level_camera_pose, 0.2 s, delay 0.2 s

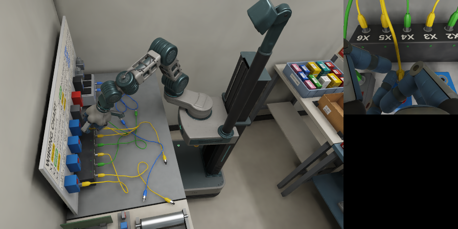R -291 911 632, -43 90 -8, -50 -31 -81, 32, tips 0 -31 128, -24 0 98, 0 20 154, -21 0 155. Base. Camera 1916, 7 77 63, 100 -10 0
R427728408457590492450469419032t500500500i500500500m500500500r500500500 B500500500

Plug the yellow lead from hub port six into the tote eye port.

R427728408457590492450469419037m500505499r495500499
